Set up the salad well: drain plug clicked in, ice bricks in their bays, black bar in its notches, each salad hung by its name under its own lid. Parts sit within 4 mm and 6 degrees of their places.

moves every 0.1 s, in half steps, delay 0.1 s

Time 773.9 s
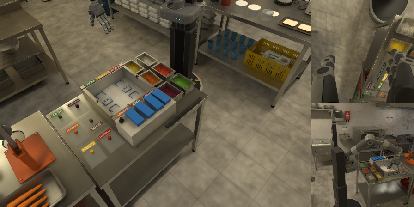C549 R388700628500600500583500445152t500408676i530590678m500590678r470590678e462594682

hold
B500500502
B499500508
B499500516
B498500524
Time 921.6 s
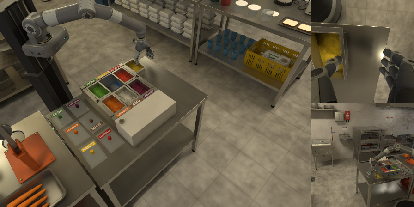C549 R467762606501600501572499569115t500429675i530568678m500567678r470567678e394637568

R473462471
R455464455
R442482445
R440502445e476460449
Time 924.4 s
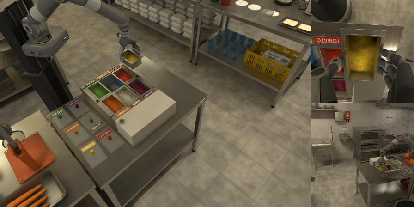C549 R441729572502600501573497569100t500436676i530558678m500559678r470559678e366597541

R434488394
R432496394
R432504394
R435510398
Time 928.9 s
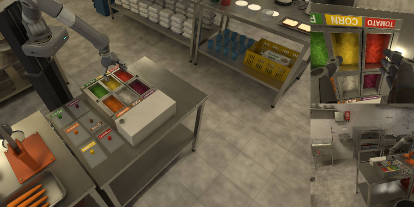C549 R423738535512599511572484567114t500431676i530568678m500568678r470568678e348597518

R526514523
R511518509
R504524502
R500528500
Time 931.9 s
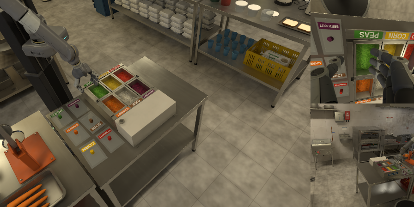C549 R378737507512599511572484568073t500437676i530532678m500532678r470533678e312589509

R401518430498500504500t500513500i500497500
R399522430498500504500t500512500
R401526432496500504500t500512500m500499500
R403530433t500512500e442522481
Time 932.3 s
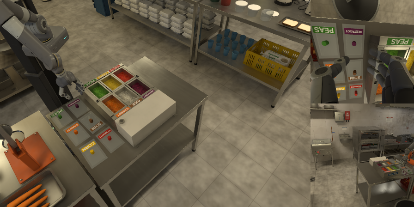C549 R356741491509599509572487568053t500452676i530528678m500528678r470528678e298591506

R405538435498500504500t500512500e442530475
R409548437t500512500
R425554449498500502500t500504499i500497499m500497499r500497499
R446554464t500503500i500500499m500500499r500499500
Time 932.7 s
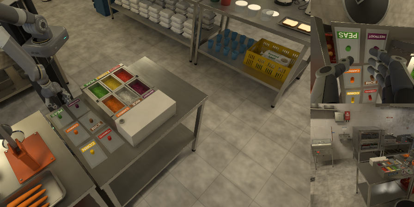C549 R335750477508599508572489568040t500465676i530528678m500528678r470528678e285597500

R470546478498500502500t500503499i500499500m500499500r500499500
R487534490t500508499i500498500m500498500r500497500
R496520498t500501500i500501501m500501501r500500501
R500508500t500505499i500498500m500498500r500498500
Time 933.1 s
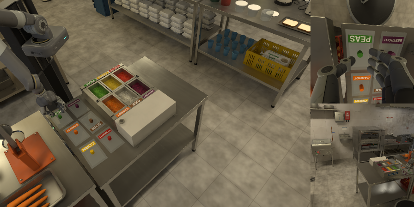C549 R327760471508599508572489568034t500469675i530526678m500526678r470526678e282605495

R500502500t500499500i500502500m500502500r500502500
Rt500499501
Ri500502500m500502500r500502500
hold
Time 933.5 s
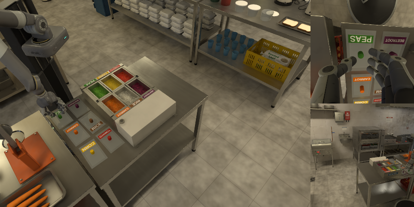C549 R327761471507599507572490568032t500471675i530527678m500527678r470526678e283606494

R500502502
R500512500
R500524500
R500534500
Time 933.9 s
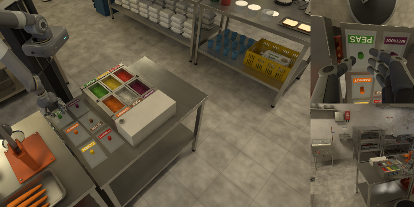C549 R327763471507599507572490568035t500470676i530527678m500527678r470527678e283606494

R500538500
R500532500
R500524500t500505499i500496500m500496500r500496500
R500512500t500513499i500489500m500489500r500488500
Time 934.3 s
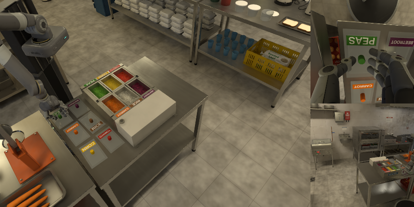C549 R327770471507599507572490568035t500470676i530527678m500527678r470527678e286612490

Rt500512500i500489500m500488500r500489500
Rt500502500i500499500m500499500r500499500
R500502502500500500500t500503499i500500499m500499499r500500499
R500502502t500506497i500500499m500497498r500500499
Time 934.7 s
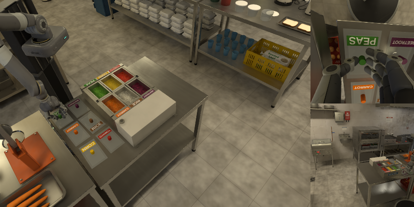C549 R327771471507600507572490568020t500478676i530519678m500521678r470519678e287613489

R500498502
R502482500t500507498i500497499m500495499r500497499
R504460502
R521432512i500498500
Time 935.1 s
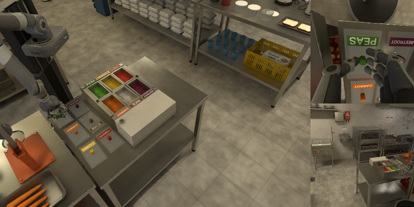C549 R327769471507600507572490568018t500480675i530518677m500522678r470518677e287612490

R542414523i500498500m500493498r500498500
R568414538m500492498
R587424548
R598436555i500499500r500499500e548458534
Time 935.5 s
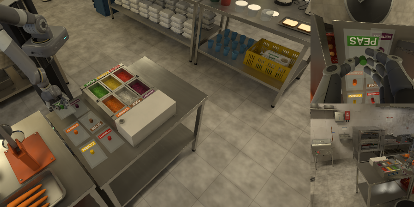C549 R338751478507600506572491568018t500481675i530516677m500522678r470516677e289599499

R606446558e553468528
R608458561t500506498e560478523
R612466561m500492497r500499500e564484519
R614472563e569492516
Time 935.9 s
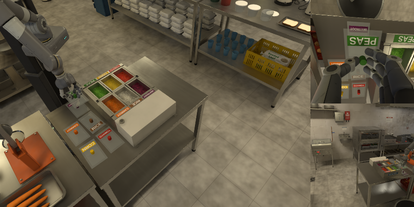C549 R361740491507600506572491568018t500481675i530515677m500522679r470515677e302591506

R612478563e571498512
R602490558e570506508
R589500548e564512505
R562506535e548514501
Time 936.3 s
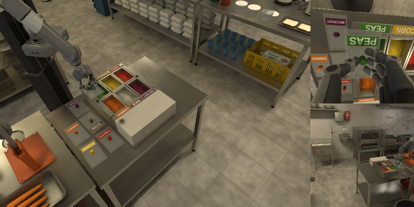C549 R385737504506600507572491568018t500481675i530515677m500522678r470514677e318590509

R538510520e530512499
R517510510e517510496
R506508503
R500504500
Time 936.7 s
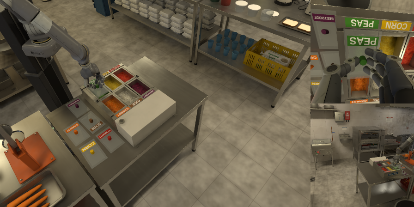C549 R392739508507600507572490568018t500481675i530515677m500522678r470514677e326592509

hold
hold
hold
R498512496502500500500
R497524494504500498500t500504499m500493498
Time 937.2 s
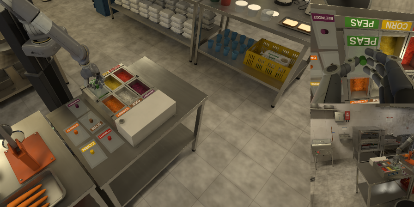C549 R392739508507600507572490568018t500481675i530515677m500522678r470514677e326593509

R498524496t500501500m500498500
R498518498t500499500i500501500m500501500r500501500
Rt500498500i500503500m500502500r500503500
R500502502t500497499i500504500m500503499r500504500
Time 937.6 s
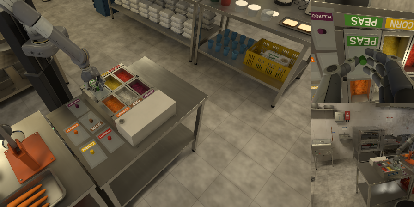C549 R392744507508599509572488568019t500480675i530515677m500523679r470514677e327596505

Rt500495500i500505500m500504500r500505500
Rt500492501i500507501m500505500r500508501
Rt500491501i500507501m500502500r500508501
Rt500490502
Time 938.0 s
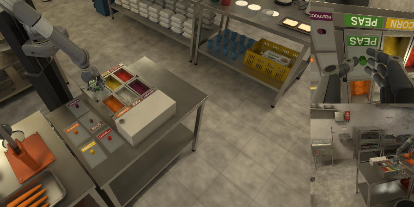C549 R392744507508599509572489568026t500477674i530521677m500526678r470520677e327596506

R500490500t500491502r500504501
R500474500t500491502i500503501r500503501
R492460497t500498501
R483456494t500502500
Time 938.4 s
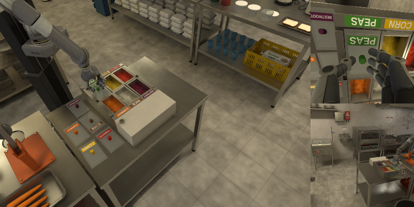C549 R392741507508599509572489568036t500468676i530526678m500527678r470526678e326595507

R457466487i500501500r500501500
R424482475
R399504468500500500500
R387526463498500502500
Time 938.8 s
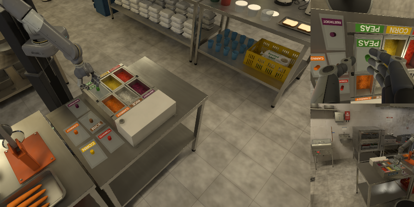C549 R382734504508599508572489568035t500469676i530527678m500527678r470527678e316588510

R393548466
R403566469
R420578475e488538460
R446580482498500502500e513544459
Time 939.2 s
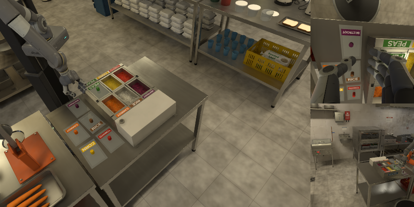C549 R359744496507599508572489568035t500470676i530527678m500527678r470527678e305590506

R471568491
R488548497
R498528500
R500514500498500500500
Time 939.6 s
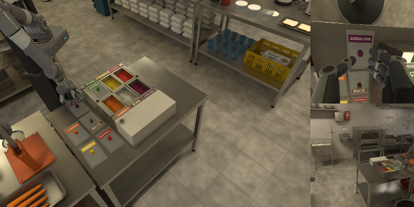C549 R351759494507599507572490568035t500470676i530527678m500527678r470527678e308599498

R500506500
hold
hold
R502502500
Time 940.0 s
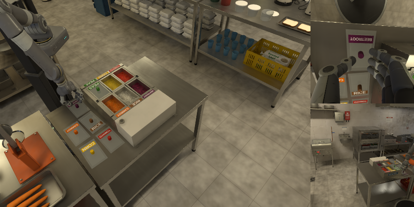C549 R350761494507600507572490568035t500470676i530527678m500527678r470527678e311600498

R500512500
R498524500
R500534500
R500538500
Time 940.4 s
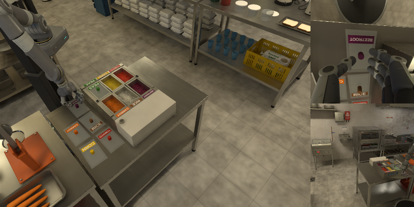C549 R350764494507600507572490569035t500470676i530527678m500527678r470527678e313602497

R500532500
R500524500t500506500i500496500m500495500r500495500
R500512500t500513500i500488500m500488500r500488500
Rt500504499i500498500m500498500r500498500
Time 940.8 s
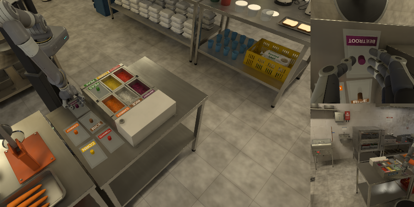C549 R350771494507600507572490568033t500471676i530527678m500527678r470527678e319607494

Rt500507498i500496499m500496499r500496499
Rt500508496i500497498m500496498r500496498
Rt500508497
R500498500
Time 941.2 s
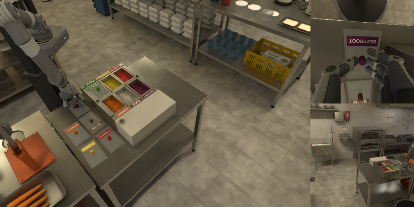C549 R350771494507600506572490569019t500479675i530521677m500521678r470520678e320607494

R496484498t500505499i500498500m500495499
R495466493t500502500i500500501r500501501
R490440485t500500501i500501501m500496499r500502501
R491418477
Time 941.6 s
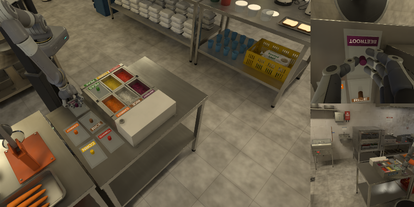C549 R350768493507600506572491568018t500480675i530518677m500522678r470517677e316605495

R511404475t500502499
R540400480t500504499r500500499
R577412493t500505498i500499500m500496499r500499500
R602428506t500506498m500495498r500499499
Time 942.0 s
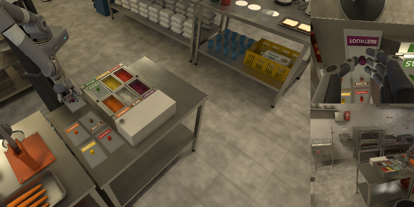C549 R353748488507600506572491569019t500479675i530518677m500521678r470518677e301594503

R617446515i500498499m500494498r500498500
R623460520
R624472524t500506498i500498499m500492498r500498500e565514497
R626478526e569522494
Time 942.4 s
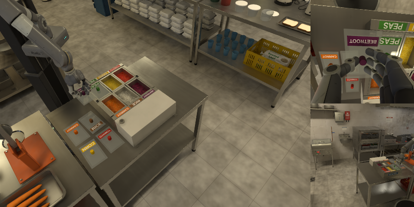C549 R377735491507600506572491568018t500480675i530517677m500521678r470517677e311591506

R626484528
R623490530t500506498i500499500r500499500
R625496532
R625498532
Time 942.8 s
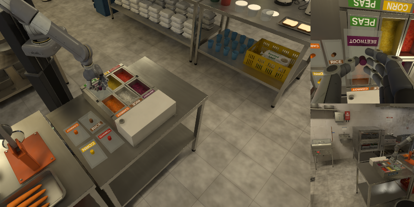C549 R405732497507600507572491568018t500481675i530516676m500521679r470515677e328596506

R623502532
R623506534e583552511
R623510534
R621514534
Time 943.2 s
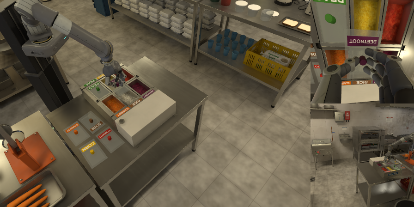C549 R432732504506600507572491568018t500481675i530515676m500521679r470515677e347607508

R609518531
R592520527
R562518517
R537514510
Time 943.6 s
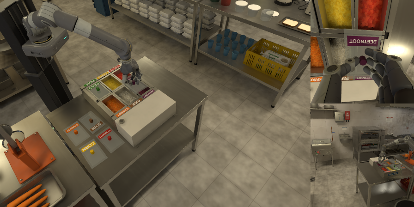C549 R458737512506600507572491568018t500481675i530515676m500521679r470515677e368623515

R518510504
R506508501
hold
hold
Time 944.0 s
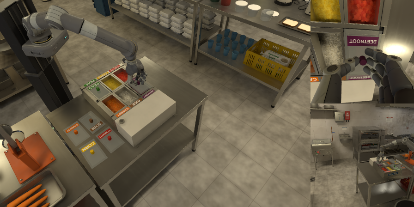C549 R462739513507600507572491568018t500481675i530515676m500521679r470515677e370625516

Ri500499500m500491497
hold
R500500500
R500510498502500500500
R498522498506500501500t500504499m500493498
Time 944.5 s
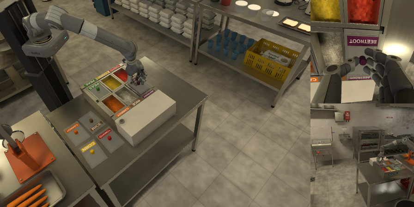C549 R462739513507600507572490569017t500481675i530515676m500521679r470515677e369625516

R498524498t500501499m500498499
R500518498t500499500i500501500m500501500r500501500
Rt500498500i500503500m500502500r500503500
Rt500497500i500504500m500503500r500504500
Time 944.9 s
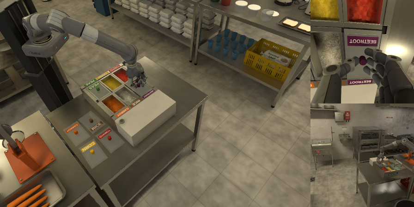C549 R462744513507599509572489568020t500480675i530515676m500523679r470515677e370628514

Rt500496500i500505500m500504500r500505500
Rt500493500i500508501m500504500r500508501
Ri500508501r500508501
Ri500506501m500501499
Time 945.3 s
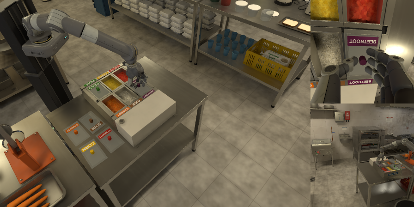C549 R462744513507599509572489568028t500475675i530521677m500526679r470521677e370629514

Rt500503501i500497501m500493499r500497501
Rt500509501i500491501r500493501
Rt500500501i500501500m500499500r500501500
Rt500503499i500500499m500498499r500499499
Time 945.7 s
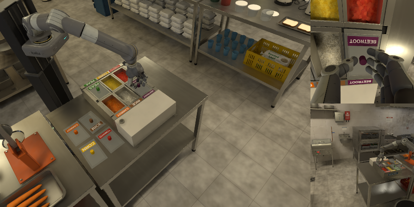C549 R462744513507599509572489568022t500477676i530520678m500522678r470521679e370628514

Rt500504498i500500499m500497499r500499499
Rt500510497i500494499m500492499r500493499
Rm500493499r500493499
Rt500506498
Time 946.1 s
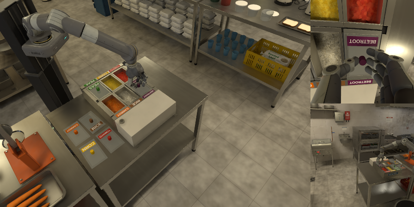C549 R462744513507599509572489568018t500480675i530519677m500521678r470519677e370629514

Rt500502499i500500501m500495499r500499500
Rt500501500i500502501r500502501
Rt500501500
Rm500496499
Ri500499500m500495499r500500499
R498500498
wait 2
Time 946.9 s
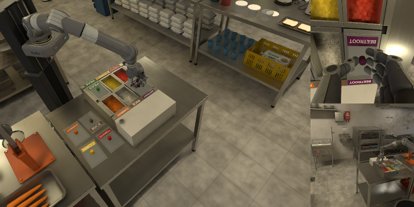C549 R462744513507599509572489568019t500479675i530517678m500521678r470517677e370628514

Rm500497499
Rt500501500m500499500
Rt500499500i500502500m500501500r500501500
R498502500t500497500i500503500m500502500r500503500
Rt500496500i500505500m500504500r500504500
Rt500493500i500507500m500505499r500506500
R500500500t500492500i500507500r500506501
Rt500492500m500502499r500505501
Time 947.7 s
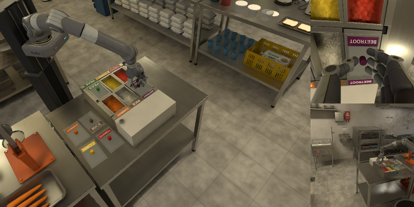C549 R461744512507599509572489568025t500477675i530521677m500525679r470520677e370628514

Rt500493501r500504501
hold
Rt500496501
hold
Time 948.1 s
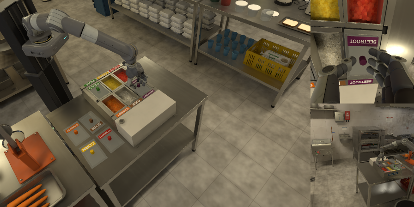C549 R461744513507599509572489568034t500470675i530526678m500527678r470526678e370628514

Rt500497501
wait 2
R500484500t500498501
R498466498i500501500r500502500
R493460495500500500500t500501500
R481466486e479478490
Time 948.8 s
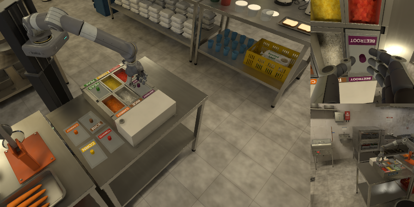C549 R461739512507599509572489568036t500468676i530527678m500527678r470527678e369626515

R457478467e463474474
R431488448e446466464
R409496433e434466458
R400502426e426468457
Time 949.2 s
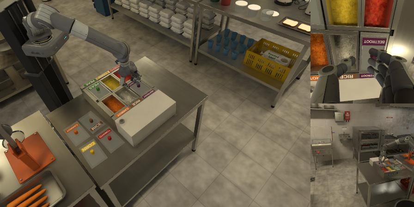C549 R450735504507599509572489568035t500469676i530527678m500527678r470528678e361619510

R398508424e426474461
R398512424500500502500e428480464
R398512424
R398514424
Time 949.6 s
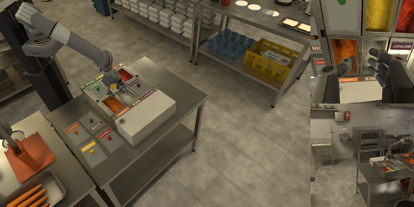C549 R427737487507599508572489568035t500469676i530527678m500527678r470528678e344613501

R396518424498500500500
R398520424
R398522424
R400524424
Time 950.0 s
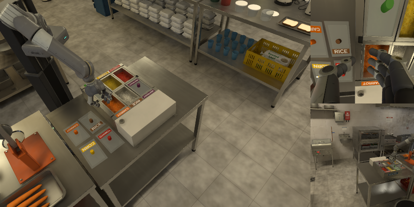C549 R404741470507599508572490569035t500469676i530527678m500527678r470528678e329611495

R400528426e434516474
R400530426e436520475
R402534426498500500500e440524477
R403540429e444530478
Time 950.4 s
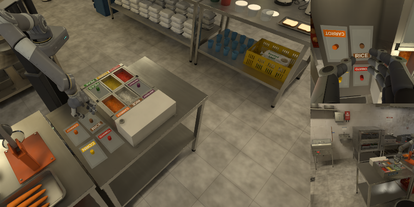C549 R382747453507599508572489569035t500469676i530527678m500527678r470528678e314614489

R414544438e454534479
R431544448e466536480
R455540467e481530486
R478532483e493522491
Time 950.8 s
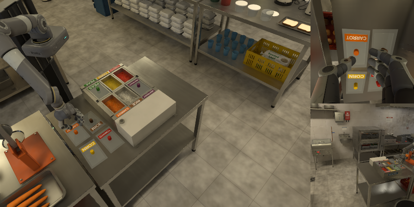C549 R365757440507599507572489569035t500469676i530527678m500527678r470528678e304622484

R491520493e499514494
R498510498e502504498
R500504500e502500500
hold
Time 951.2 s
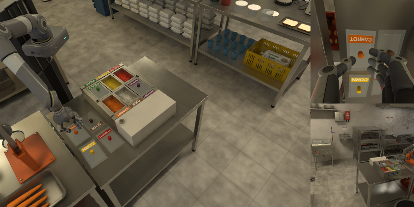C549 R363761439507599507572490569035t500469676i530527678m500527678r470528678e303626482

hold
R500512500
R500526500
R500536500
R498538498
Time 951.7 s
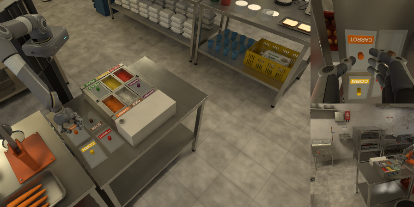C549 R363764439507599507572490569035t500469676i530527678m500527678r470528678e303627482

R498534500
R500524500t500505499i500497500m500497500r500497500
R502514500t500513499i500489500m500489500r500489500
R500504500t500512500
